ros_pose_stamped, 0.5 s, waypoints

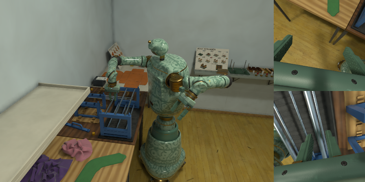R 492 2 203, -1 0 -100, 88 -48 -1, 27. L 243 526 342, 63 0 -78, -18 -97 -15, 110. Base. Camera 815 1396 1004, -31 -83 -46, -94 34 2
right_pose: {position: {x: 0.4918, y: 0.0021, z: 0.2030}, orientation: {x: -0.861, y: -0.509, z: 0.005, w: 0.001}}
right_gripper: {position: 0.0273}
left_pose: {position: {x: 0.2431, y: 0.5262, z: 0.3425}, orientation: {x: -0.936, y: 0.111, z: -0.333, w: 0.040}}
left_gripper: {position: 0.1100}
base: {forward: 0.0000, left: 0.0000, turn_left: 0.000}

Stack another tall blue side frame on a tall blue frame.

right_pose: {position: {x: 0.4924, y: 0.0024, z: 0.2155}, orientation: {x: -0.862, y: -0.507, z: 0.000, w: 0.000}}
right_gripper: {position: 0.0358}
left_pose: {position: {x: 0.2432, y: 0.5265, z: 0.3424}, orientation: {x: -0.936, y: 0.113, z: -0.331, w: 0.038}}
